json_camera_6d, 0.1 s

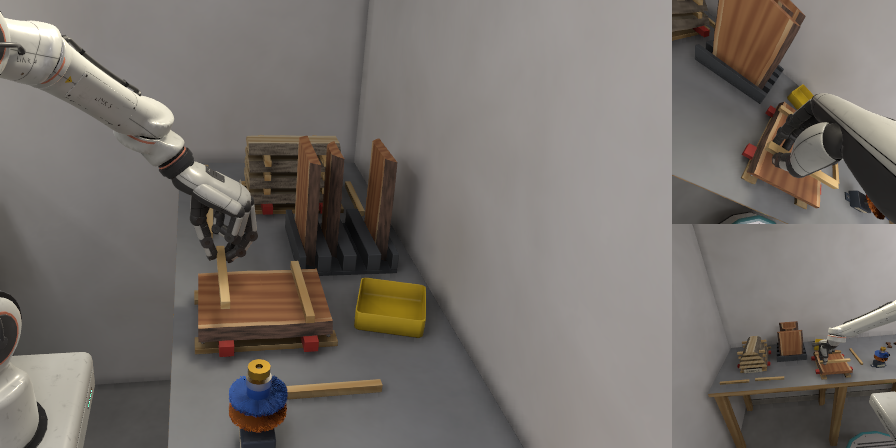R -221 50 1278, -7 90 43, 98 -1 19, 11, tips 20 47 177, 34 79 179, 9 80 178, -14 61 79, -31 60 72. Base. Camera 741, 8 -89 -44
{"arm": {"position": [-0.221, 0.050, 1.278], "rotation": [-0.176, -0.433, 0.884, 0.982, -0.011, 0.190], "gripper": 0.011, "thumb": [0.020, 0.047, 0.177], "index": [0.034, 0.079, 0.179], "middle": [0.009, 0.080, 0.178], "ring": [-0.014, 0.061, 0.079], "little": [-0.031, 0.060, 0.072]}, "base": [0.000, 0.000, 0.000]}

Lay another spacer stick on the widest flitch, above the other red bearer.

{"arm": {"position": [-0.224, 0.062, 1.286], "rotation": [-0.190, -0.443, 0.876, 0.979, -0.013, 0.206], "gripper": 0.001, "thumb": [0.022, 0.061, 0.174], "index": [0.032, 0.073, 0.176], "middle": [0.009, 0.075, 0.176], "ring": [-0.014, 0.062, 0.079], "little": [-0.031, 0.060, 0.072]}, "base": [0.000, 0.000, 0.000]}
